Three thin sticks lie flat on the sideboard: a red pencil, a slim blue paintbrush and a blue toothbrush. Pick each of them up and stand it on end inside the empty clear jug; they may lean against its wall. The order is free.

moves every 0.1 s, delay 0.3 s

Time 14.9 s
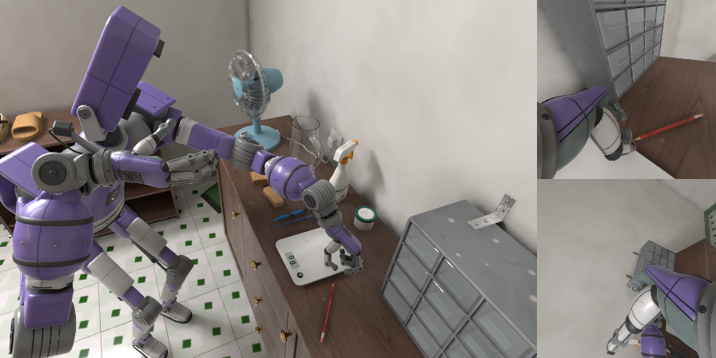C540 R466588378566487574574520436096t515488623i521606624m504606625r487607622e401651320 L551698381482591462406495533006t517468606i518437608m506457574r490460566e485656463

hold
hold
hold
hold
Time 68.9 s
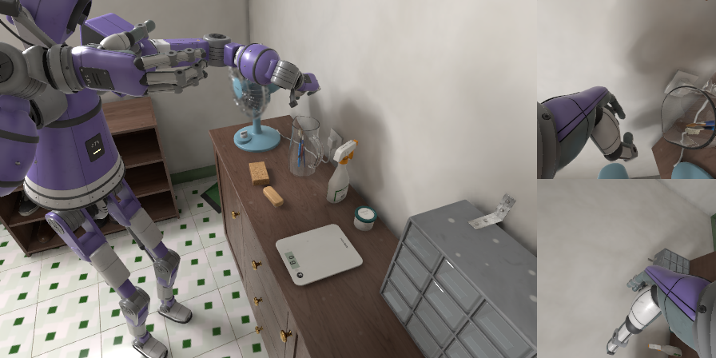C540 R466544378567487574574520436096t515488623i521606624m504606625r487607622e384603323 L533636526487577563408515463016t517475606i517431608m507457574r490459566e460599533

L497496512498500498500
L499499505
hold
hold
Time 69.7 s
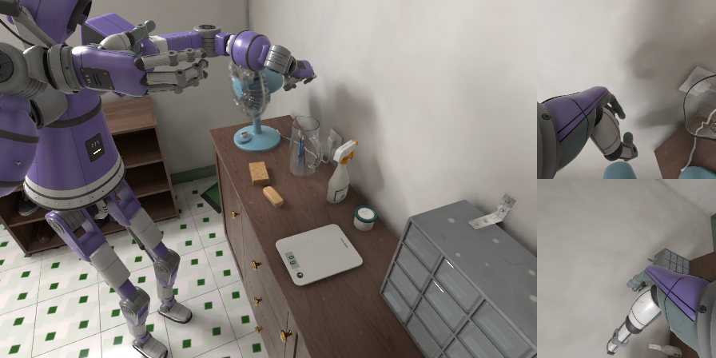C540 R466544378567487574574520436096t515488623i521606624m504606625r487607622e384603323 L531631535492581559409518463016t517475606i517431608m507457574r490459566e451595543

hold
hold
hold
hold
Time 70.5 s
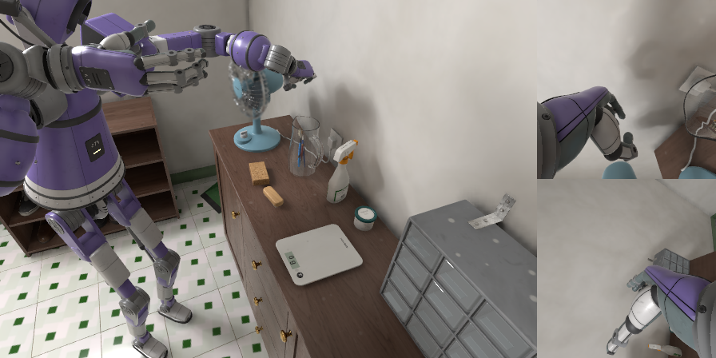C540 R466544378567487574574520436096t515488623i521606624m504606625r487607622e384603323 L531631535492581559409518463016t517475606i517431608m507457574r490459566e451595543

hold
hold
hold
hold
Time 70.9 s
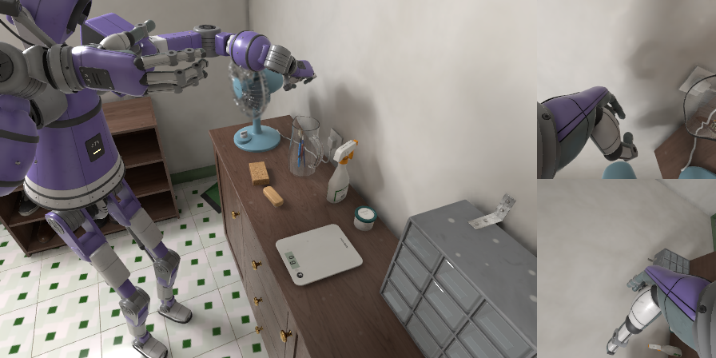C540 R466544378567487574574520436096t515488623i521606624m504606625r487607622e384603323 L531631535492581559409518463016t517475606i517431608m507457574r490459566e451595543

done
